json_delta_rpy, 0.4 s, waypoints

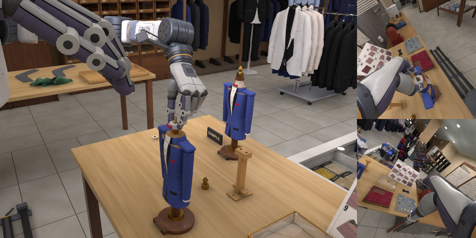R 449 -431 1367, 32 11 -94, 89 32 34, 96, tips 15 -12 123, 21 106 124, 4 106 125, -13 107 122, -28 104 102. L 553 10 1154, -22 -14 -96, -53 85 0, 13, tips 15 -27 125, 16 -65 125, 6 -45 63, -10 -43 56, -22 -41 51. Camera 551 -670 1458, 1 92 -40, 100 -1 0

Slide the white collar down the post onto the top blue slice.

{"right": {"position": {"x": -0.1, "y": 0.2, "z": 0.1}, "thumb": {"thumb_x": -0.1, "thumb_y": 0.0, "thumb_z": 0.0}}, "left": {"position": {"x": 0.1, "y": 0.0, "z": -17.8}, "rotation": {"roll": -0.1, "pitch": 0.0, "yaw": 0.0}, "grip": 0.00, "thumb": {"thumb_x": 0.2, "thumb_y": -4.9, "thumb_z": -1.0}, "index": {"index_x": 0.0, "index_y": 5.1, "index_z": -1.0}, "middle": {"middle_x": 0.0, "middle_y": 0.0, "middle_z": -0.1}, "ring": {"ring_x": -0.1, "ring_y": -0.3, "ring_z": -0.1}, "little": {"little_x": 0.4, "little_y": 0.0, "little_z": -0.1}}}
